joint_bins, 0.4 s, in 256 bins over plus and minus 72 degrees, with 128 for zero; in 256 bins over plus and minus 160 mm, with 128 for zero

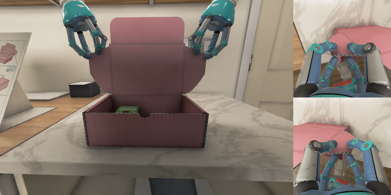R joints 93 42 -57 67 -75 95 2, 553 -122 198, -2 34 -94, -68 -69 -24, 29, tips 0 -22 123, 21 0 123, 0 21 123, -21 0 123. L joints 90 53 -57 77 -73 94 5, 539 183 198, 2 -34 -94, 73 -63 25, 30, tips 0 22 123, 21 0 123, 0 -21 123, -21 0 123. Torso joints 389. Base. Head 4 14. Camera 171 7 161, 97 7 -24, 7 -100 0

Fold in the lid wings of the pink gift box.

127 128 128 129 127 127 128 60 128 128 128 128 128 128 128 128 128 128 128 128 127 128 128 129 127 127 128 61 128 128 128 128 128 128 128 128 128 128 128 128 128 128 128 128 128 128
